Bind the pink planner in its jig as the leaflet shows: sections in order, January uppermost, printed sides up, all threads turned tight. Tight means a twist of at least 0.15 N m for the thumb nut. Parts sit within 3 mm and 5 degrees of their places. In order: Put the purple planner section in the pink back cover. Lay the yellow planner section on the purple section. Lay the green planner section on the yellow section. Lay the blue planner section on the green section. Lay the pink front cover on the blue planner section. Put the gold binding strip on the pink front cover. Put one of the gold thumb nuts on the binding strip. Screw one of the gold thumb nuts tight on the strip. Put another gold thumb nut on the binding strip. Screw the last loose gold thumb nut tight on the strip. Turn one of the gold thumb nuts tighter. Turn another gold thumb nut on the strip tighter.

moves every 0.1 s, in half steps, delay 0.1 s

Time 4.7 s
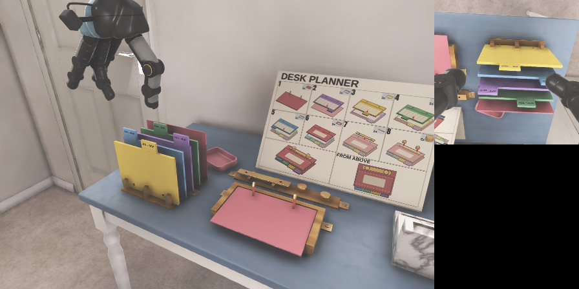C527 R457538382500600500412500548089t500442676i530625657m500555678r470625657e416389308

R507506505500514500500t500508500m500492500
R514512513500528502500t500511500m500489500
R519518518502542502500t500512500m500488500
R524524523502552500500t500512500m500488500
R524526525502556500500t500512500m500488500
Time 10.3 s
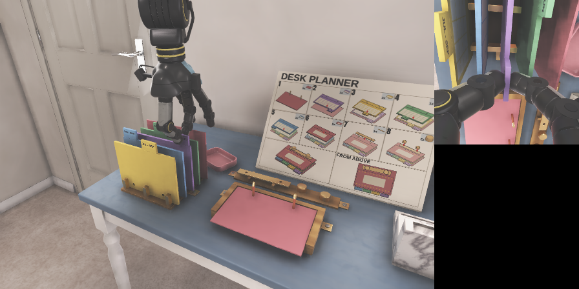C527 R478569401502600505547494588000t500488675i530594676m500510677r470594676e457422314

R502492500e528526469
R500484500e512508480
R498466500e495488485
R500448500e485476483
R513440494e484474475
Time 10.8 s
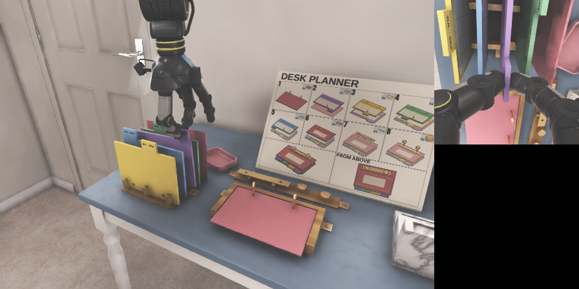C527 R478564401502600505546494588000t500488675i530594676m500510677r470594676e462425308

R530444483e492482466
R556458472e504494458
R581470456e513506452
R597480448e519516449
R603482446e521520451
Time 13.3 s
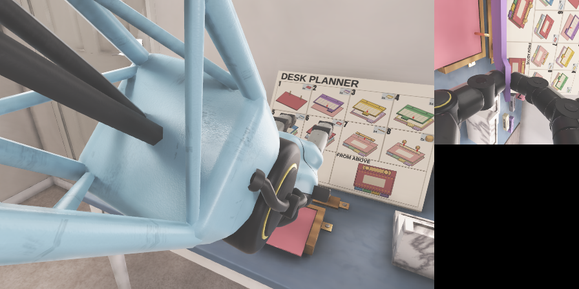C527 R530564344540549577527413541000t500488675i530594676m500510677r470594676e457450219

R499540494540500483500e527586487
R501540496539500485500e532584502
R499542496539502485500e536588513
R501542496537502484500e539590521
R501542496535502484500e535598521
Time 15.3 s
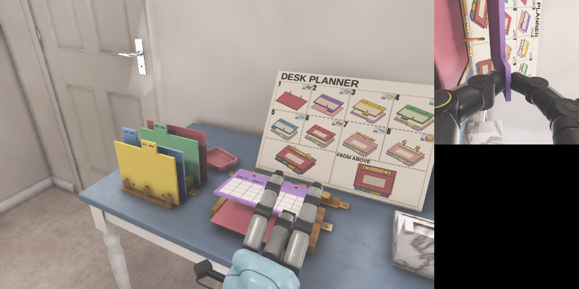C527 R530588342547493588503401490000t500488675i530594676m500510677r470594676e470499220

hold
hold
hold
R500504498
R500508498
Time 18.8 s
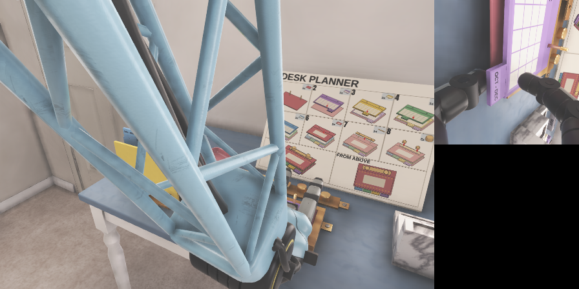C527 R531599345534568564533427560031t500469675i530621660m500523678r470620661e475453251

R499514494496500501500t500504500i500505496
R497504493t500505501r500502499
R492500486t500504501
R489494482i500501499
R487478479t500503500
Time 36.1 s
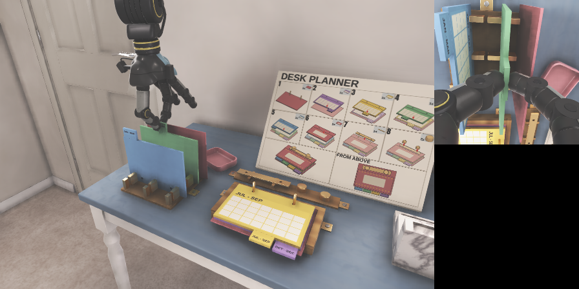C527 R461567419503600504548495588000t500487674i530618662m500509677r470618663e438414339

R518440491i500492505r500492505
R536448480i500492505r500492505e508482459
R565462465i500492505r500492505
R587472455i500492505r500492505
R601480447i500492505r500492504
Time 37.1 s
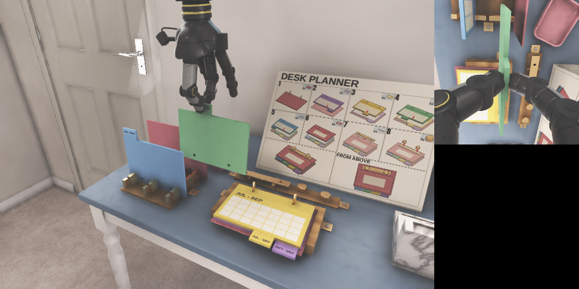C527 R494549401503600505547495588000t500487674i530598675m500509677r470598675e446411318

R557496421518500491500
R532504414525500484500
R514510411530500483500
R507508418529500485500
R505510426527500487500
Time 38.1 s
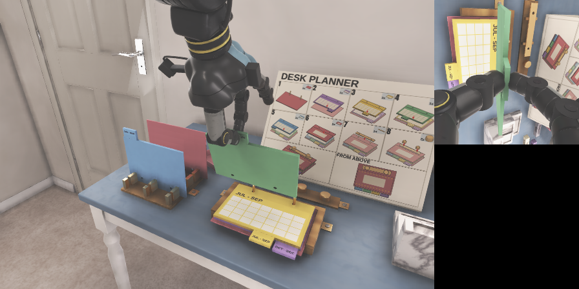C527 R509552365523588542542452578000t500487674i530597676m500509677r470596676e445405275

R504526458531500483500
R501532472534500482500
R501540486536500480500
R499542492538500479500e552598416
R499542492538500479500e553600432
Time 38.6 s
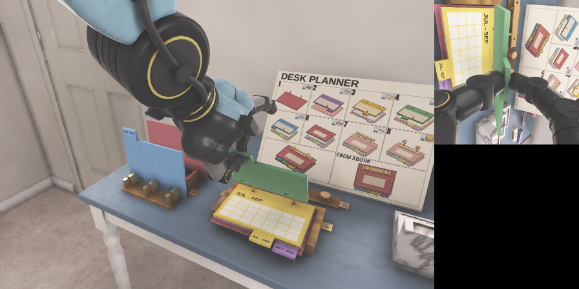C527 R509558356534572561534430563000t500487674i530597676m500510677r470596676e452419250

R499540492538500479500e551598452
R499542494536500480500e553600467
R497544493536500480500e554600483
R499544494536500478500e557606498
R499544494536498478500e555610508
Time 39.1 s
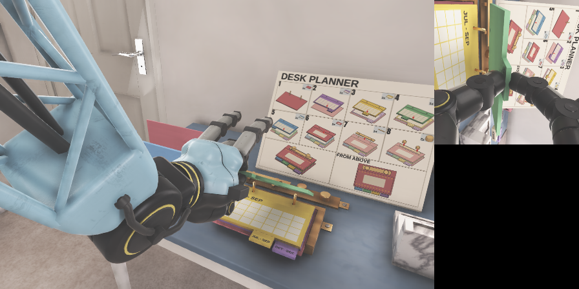C527 R510568355545539581517408535000t500487674i530597676m500510677r470596676e465443239

R501544496536498478500e555612520
R501544496536500480500e552614528
R500542498536500482500e545620522
R500542498531500483500
R501542496523500486500
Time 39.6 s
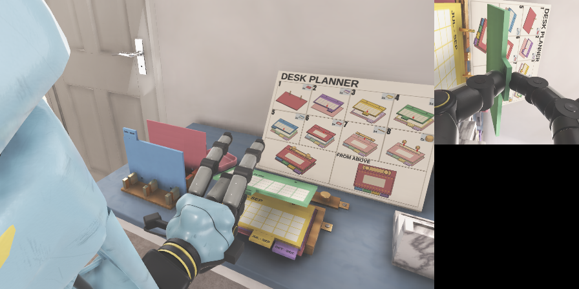C527 R510578354548504588500400504000t500488674i530597676m500510677r470596676e478471243

R500538498514500490500
R500530500
R500522500
R500512500
hold
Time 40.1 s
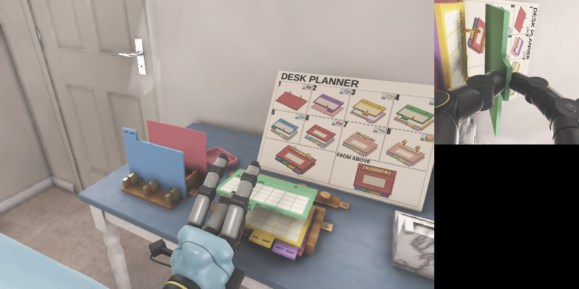C527 R510586353547490588492401493000t500488674i530597676m500510677r470596676e481489243

hold
R500498500502502500500t500521490i500499500m500465479r500499501
R498504500504504499500
R498512500507504497500
R498514500i500498500m500465478r500499500
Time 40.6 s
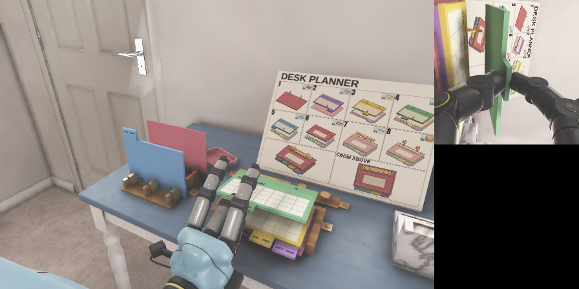C527 R510587353548489587492401492000t500488674i530596676m500510677r470595676e481491242

R500510500502502498500
R500506500
R500506500
R500506500
R500504502
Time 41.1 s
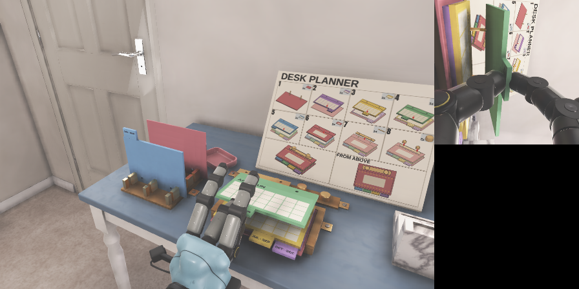C527 R510590353550487586491401490000t500488674i530594676m500510677r470594676e481496242

R500502500
hold
R498498498
R498498500498500502500
hold
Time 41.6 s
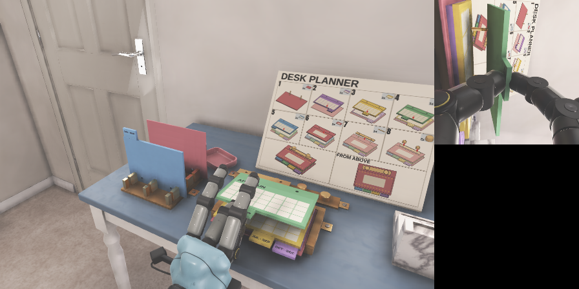C527 R510591353550487586491401490000t500488674i530594676m500510677r470594676e481496242

R497500504
R499500504498500500500
R502498502
R502498500498500502500
R502500498498500502500
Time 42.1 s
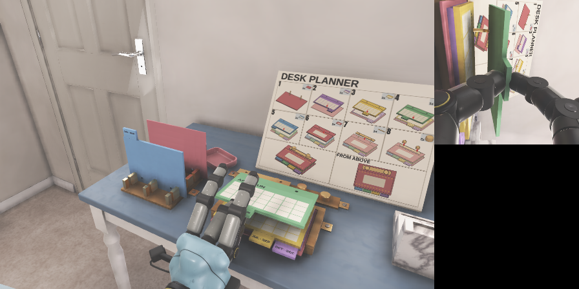C527 R510591353550489586492401492000t500488674i530594676m500510677r470594676e482495243

R500500498498500502500
hold
hold
hold
R502500502500498498500
hold
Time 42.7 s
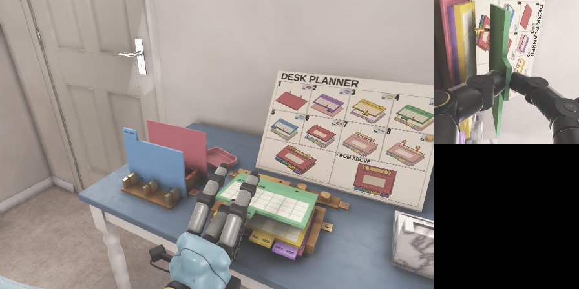C527 R510591353550491586493400493000t500488674i530594676m500510677r470594676e481493243

R502500500
R499500496
hold
R496500497
R496500501
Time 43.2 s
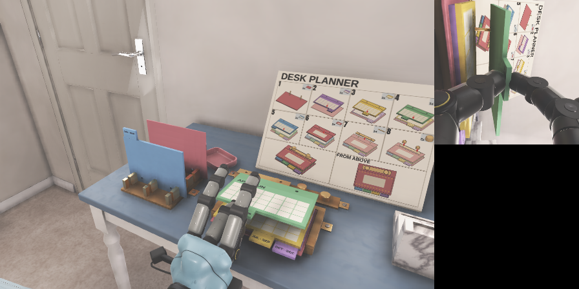C527 R510591353549490587492401493000t500488674i530594676m500510677r470594676e482493243

R496500501
R497498504
R499498504
R501498504
R503500505t500520490m500464477
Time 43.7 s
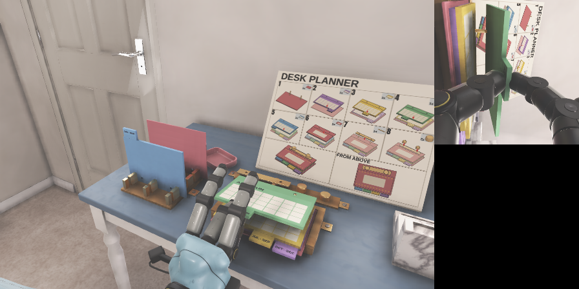C527 R509591353549490587493401493000t500488674i530594676m500510677r470594676e482493243

R504500503
R504500503
R504498501
R504498499
R502500500
R499500504500500500500
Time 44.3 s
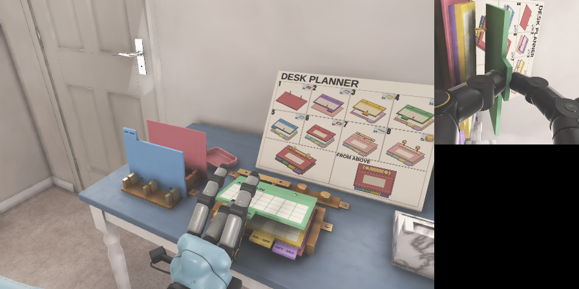C527 R510591353549491587493401493000t500488674i530594676m500510677r470594676e482493243

hold
R499500504498500500500
hold
hold
R501496504486500510500t500515493m500471484
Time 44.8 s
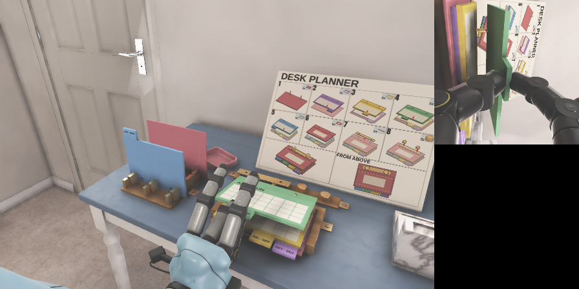C527 R510591353549492587493400494000t500488674i530594676m500510677r470594676e482492243

R501494504472500517500t500505498m500490496
R501492506466500520500t500499500m500500501e493388527
R503498509466500520500m500501500
R504500509464500522500t500499500
R504502511464500522500m500500499
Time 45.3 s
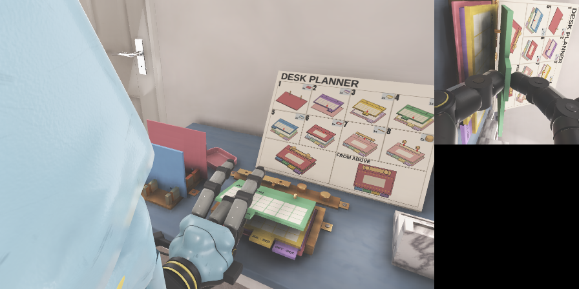C527 R510591353548519585507402517003t500486675i530594676m500512678r470594676e481474248

R504506509464500522500t500497500i500502499m500503500r500502499
R503510507464500522500t500492500i500511495m500509500r500511494
R503512507464500522500t500488501i500520489m500512500r500517491
R503514509464500520500t500487501m500508500r500517490
R505516507464500520500t500489500i500516489r500515490
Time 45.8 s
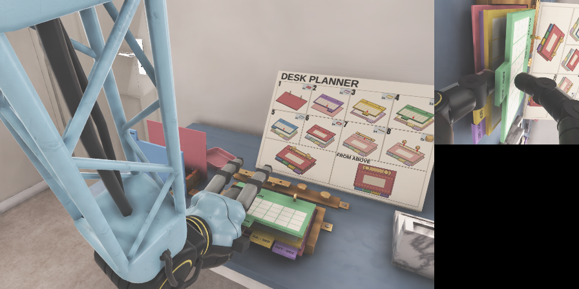C527 R511594355541552575525415546021t500477675i530607670m500521678r470606670e477451264

R505516507464500520500t500493500i500512491r500513490
R503516505475500514500t500496500i500510493r500512491
R500516500486500508500t500499500i500507495
R497512493t500501500
R495504493t500504500
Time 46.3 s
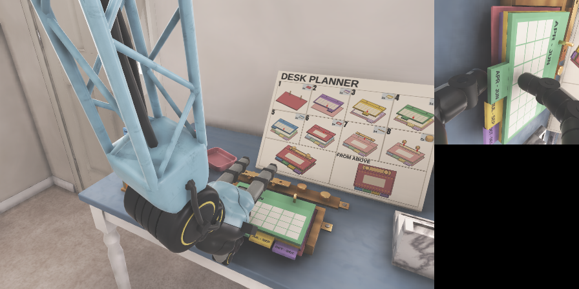C527 R512599355534571562534429562031t500468676i530624657m500523678r470624657e474441278

R490498488t500506500
R489494480t500506500
R488474475i500501499
R484452477
R477426490496500501500
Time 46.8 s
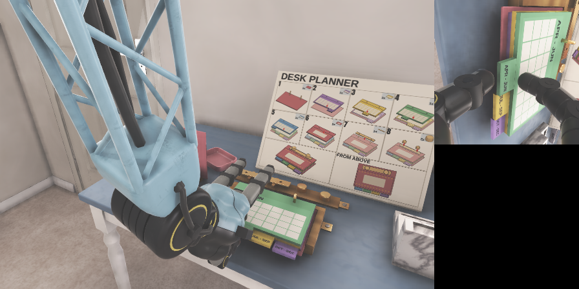C527 R509596351534571562534430562025t500474676i530624658m500523678r470624657e472438276

R469414504489500506500e436408503
R460408527482500509500i500502498e425400521
R452412542479500513500e418400540
R446414553477498514500
R445414559473498513500
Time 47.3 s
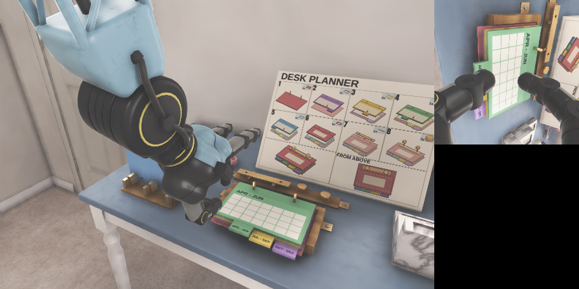C527 R499575356529580552539440570024t500475676i530623659m500523678r470624657e456416279

R442416561473500513500
R440424564475500516500i500503497
R433446569477500514500
R428468572477498512500
R423488579480498511500e470488574
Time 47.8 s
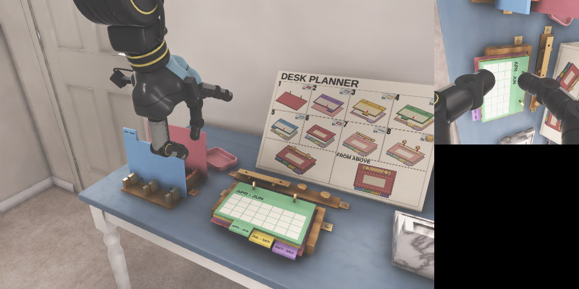C527 R484557371519592534545461580024t500475676i530622659m500523678r470624657e435398293

R425500576482500511500
R426504574484500509500
R421504579484500509500
R416504584482500509500
R418504583482500511500
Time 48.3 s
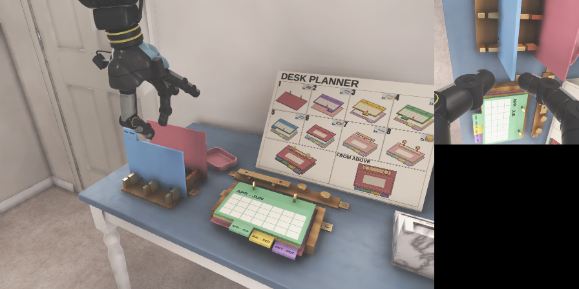C527 R464557391511597519547478585024t500475676i530622659m500523678r470624657e429396312

R420506581482500511500e500522569
R423508576484498509500e502526565
R436512562487498506500e504526558
R456516543491500504500e504522545
R478518522
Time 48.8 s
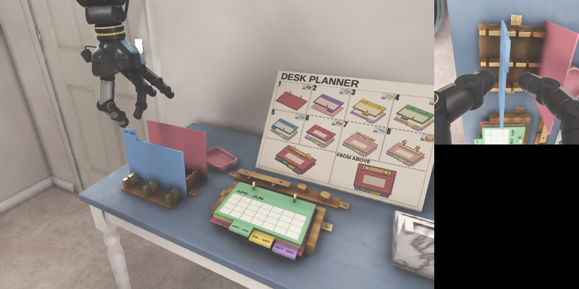C527 R445559409504600505548494588024t500475676i530622659m500523678r470624657e428402330

R492516509500500502500
R498510502
hold
hold
R500500500i500502498
R500516498t500503500m500497500
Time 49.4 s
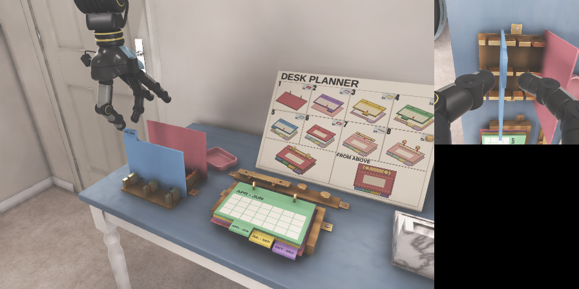C527 R444562411503600504548495588024t500475676i530622659m500523678r470624657e429405335

R500530498t500504500m500496500
R500536498i500503497m500495500
R500528498t500504500m500495500
R500516498t500504500m500495500
Rt500504500m500495500
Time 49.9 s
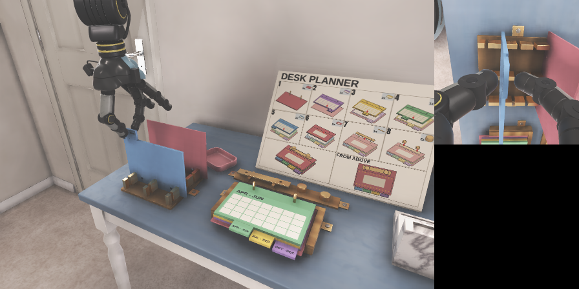C527 R444568411502600504548495588016t500479675i530621660m500518678r470624657e430408338

Rt500504500m500495500
Rt500504500m500495500
Rt500504500m500495500
Rt500504500m500495500
Rt500499500m500499499
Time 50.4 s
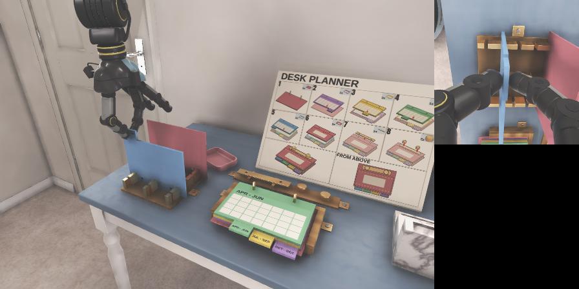C527 R444569411503600504548495588004t500484676i530621660m500512678r470624657e430408339

Rt500508496i500502498m500486493r500497503
Rt500517492i500498501m500473485r500493506
R500490500t500524488i500495504m500465479
R500476500i500493505r500492506
R500458500i500495504r500492506
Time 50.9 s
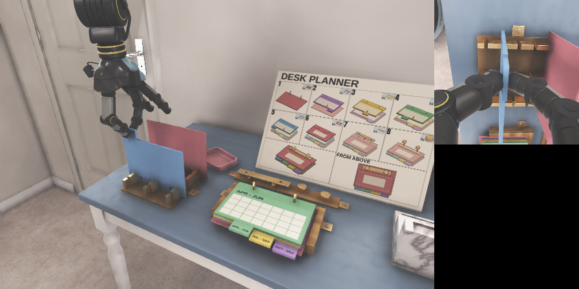C527 R444568411503600504548495588000t500486675i530614666m500509677r470618662e430408338

R505444497i500497502r500492506
R520442489i500499500r500492505
R540448479r500492505
R567462465i500501499r500492505
R590472453i500503498r500492505e531498443
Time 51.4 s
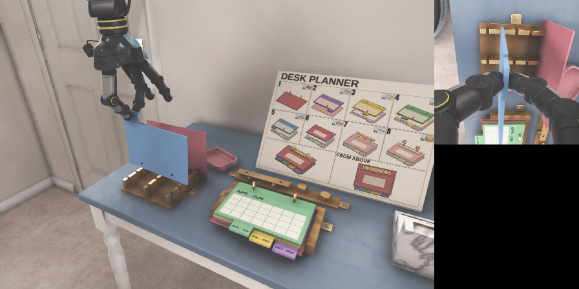C527 R449555408503600505548495588000t500486675i530604673m500509677r470607670e428401330

R601480445
R604484444
R603484446
R601482445500500498500
R596484444505500497500
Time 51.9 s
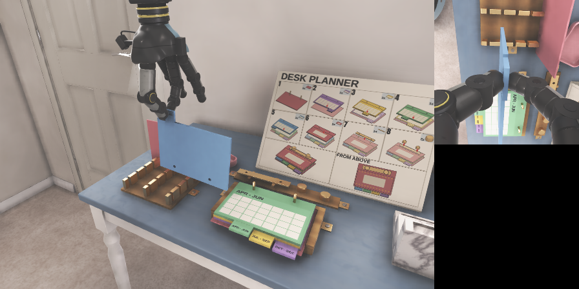C527 R475550394502600505548495588000t500486675i530604673m500509677r470600674e436402316

R584490442509500494500e519500440
R562498440518500489500
R544506437527500485500
R530510434534500482500
R526512438536500480500
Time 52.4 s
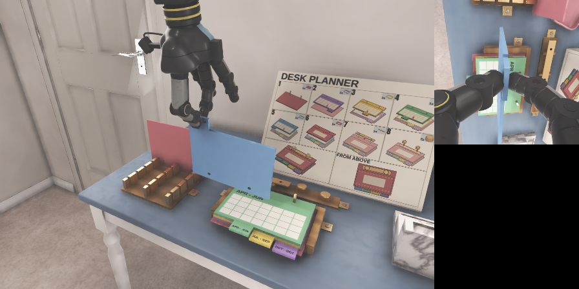C527 R492549379510598520547478586000t500486675i530604673m500509677r470600675e439401300

R523514441534500480500
R520512445532500481500
R517516450532500481500
R516522454534500482500e533534406
R510530465536500480500e547550407
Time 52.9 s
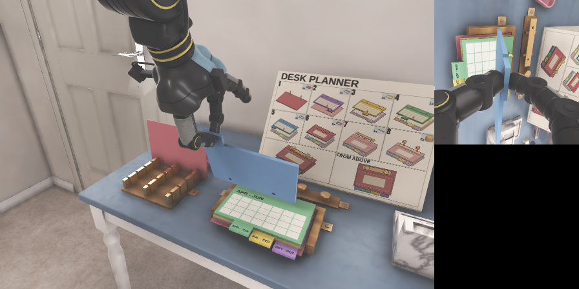C527 R498553365526585546540447575000t500486675i530604673m500509677r470600675e439401279

R506534477536500478500e558564417
R500538488537498476500e566576429
R497540491536500478500
R499540492536500478500e572598442
R499540494535500478500e570600464
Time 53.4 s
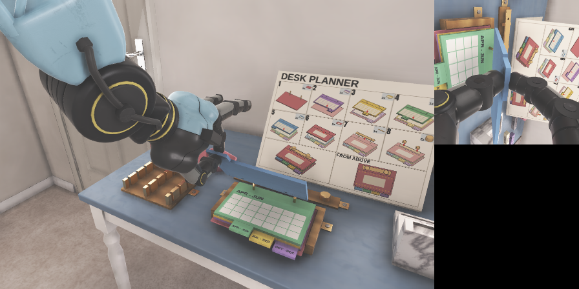C527 R499561361539561569527421555000t500487674i530604673m500509677r470600675e453417259

R499542494535500476500e572602487
R497544495537500476500e573608501
R499544494537498476500e571614511
R499544496535498476500e567618522
R501544496535500476500e563622532
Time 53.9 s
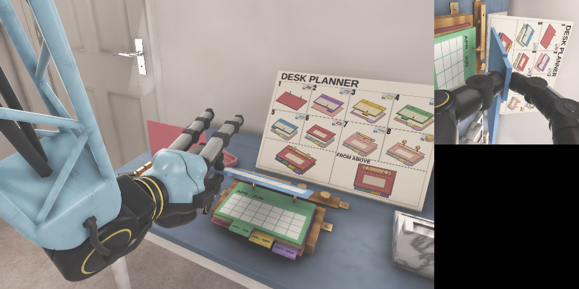C527 R500571360548528583509404528000t500487674i530604673m500509677r470600675e471443255

R501544496536500478500e559626543
R501544496534500480500e549628533
R498542498530500479500
R498542498523500484500
R500538498514500490500
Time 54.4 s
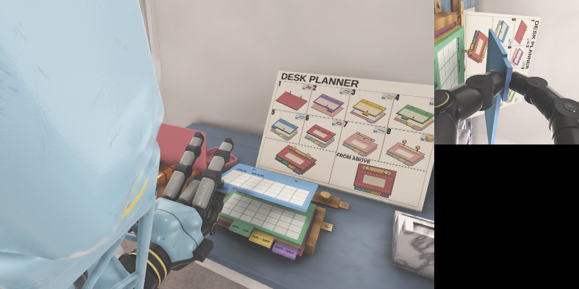C527 R499581359549495587491400500000t500487674i530604673m500509677r470600675e484473262

R500532500507500495500
R500522502
R500512500
hold
hold
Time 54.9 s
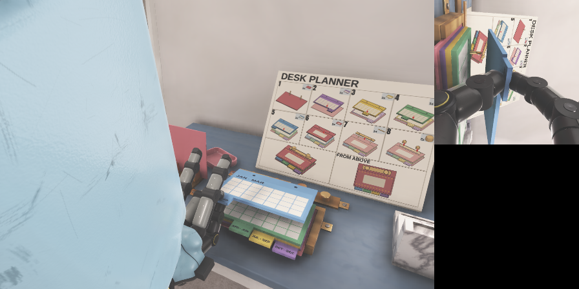C527 R499587358549490587488401495000t500487674i530604673m500509677r470600675e486486261

hold
R502506500
R502510498
R502512498
R502508500
R500508500
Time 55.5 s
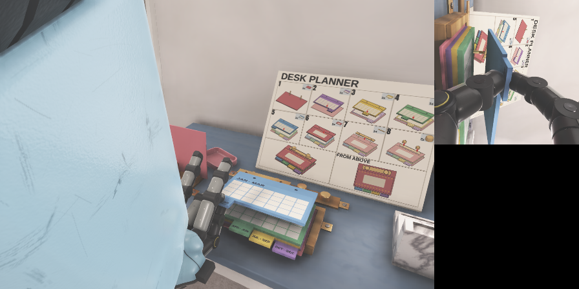C527 R500588358549490587488401496000t500487674i530604673m500509677r470600675e486488261

R500508500
R500506500
hold
hold
R500500500498500500500
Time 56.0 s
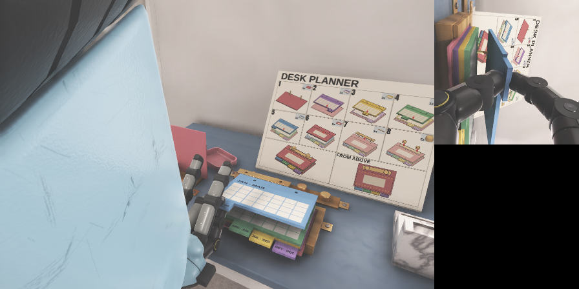C527 R500590358549490587488401496000t500487674i530604673m500509677r470600675e486490261

hold
R498498500498500500500
hold
R498498502498500502500
R499500504
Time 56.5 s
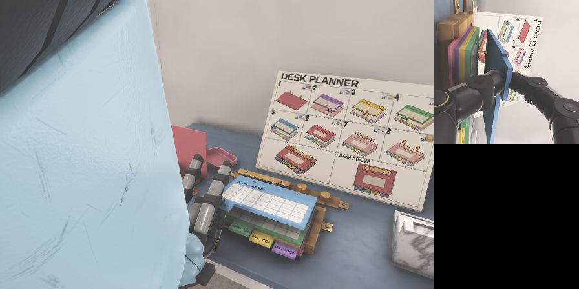C527 R500590358549491587488401497000t500487674i530604673m500509677r470600675e486488262

R502498502
R504500501498500500500
R502500500496500501500
hold
hold
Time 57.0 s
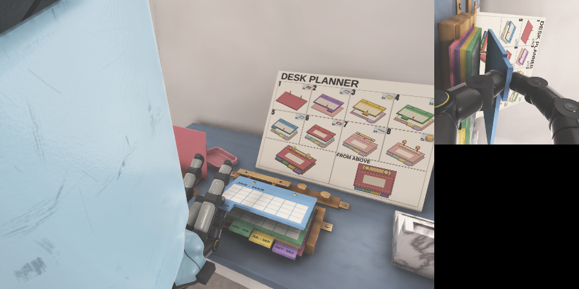C527 R500590358549494587489401499000t500487674i530604673m500509677r470600675e486487262

Rm500465479r500499500
hold
R500498500498500502500t500516493i500503498m500472485
R502496502488500508500t500505498i500501499m500490496r500501500
R501492504477500516500t500499500i500501500m500500501
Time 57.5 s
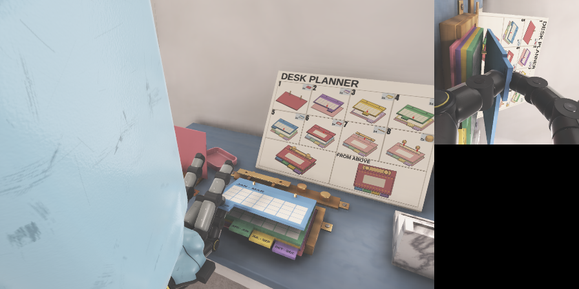C527 R500590358549497587491400501000t500487674i530604673m500510678r470599675e486485262

R501492506470500521500m500501500
R503496507466502520500t500499500i500502499
R503500509465502522500m500500499
R503500509465500522500t500497500i500501500m500503499r500502499
R503504509467500523500t500492500i500507495m500509499r500509494
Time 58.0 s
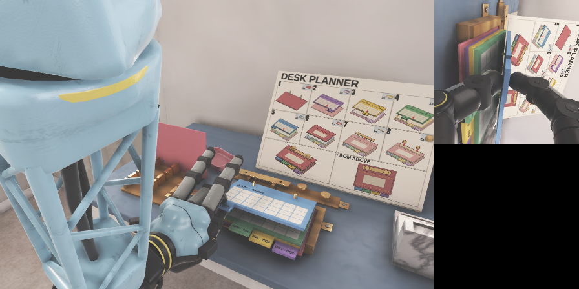C527 R501590360548528583509404527004t500484675i530605672m500512678r470600675e483463271

R504510509467500523500t500488501i500509494m500513500r500513492
R505514507465502522500t500487501i500515488m500509501r500513491e468422553
R505512507465502522500t500489501m500504501r500514490e466426555
R503512507465500524500t500492500i500508494r500511491
R503514507467500523500i500507495r500510492
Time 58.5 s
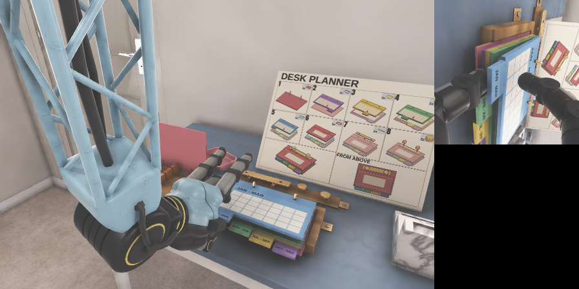C527 R502594361540558571527419552030t500470676i530614666m500523678r470616664e475443284

R502514502477502514500t500499500
R500514500489500506500t500501500i500505496r500504497
R499510496t500503500i500505496
R497504491498500502500t500506500i500505496
R492498486t500506500i500505496
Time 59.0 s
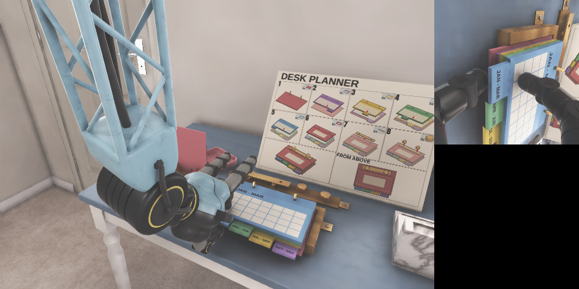C527 R502598361534570562534429562031t500468676i530620661m500523678r470625657e472436292

R489494482t500506500
R488480477
R486458477i500502498
R484432487496500501500
R483414503491500504500e434410492
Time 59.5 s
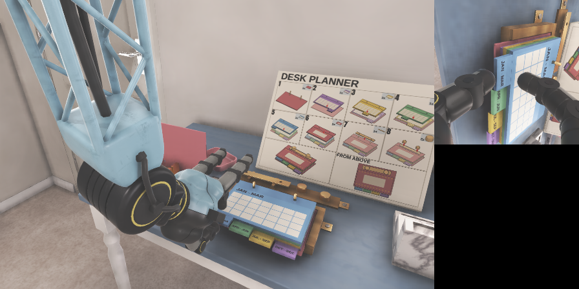C527 R499593356534571562534430562024t500475676i530623659m500523678r470624658e469432289

R481406529484500509500i500503497e418400505
R479406549477500512500e409402520
R478406563473498515500e408410528
R479408569470498517500e419428520
R479418571471500515500e440450518
